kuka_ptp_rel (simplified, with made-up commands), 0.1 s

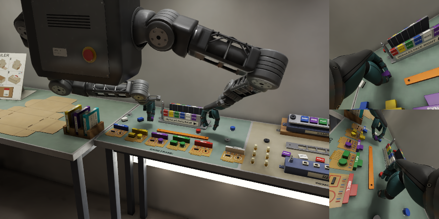R joints 16 73 -49 102 99 -36 -56, 413 -333 64, 0 0 -100, 49 87 0, 37, tips 15 21 124, 24 72 125, 6 73 125, -10 40 66. L joints 32 15 -82 101 -10 -91 91, 413 -35 61, 11 2 -99, -98 -19 -11, 14, tips 15 -34 124, 23 -63 125, 6 -63 125, -10 -43 56. Torso joints 441. Base. Camera -816 -567 650, 87 32 -38, 35 -94 0

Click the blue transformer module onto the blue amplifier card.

R: PTP_REL {A1 1.74, A2 -2.07, A3 0.78, A4 -4.59, A5 1.49, A6 -3.01, A7 -3.06}
R: GRIP(36.8)
L: PTP_REL {A1 -0.89, A2 -1.01, A3 -1.85, A4 1.20, A5 -1.42, A6 -1.59, A7 0.00}
L: GRIP(0.0)
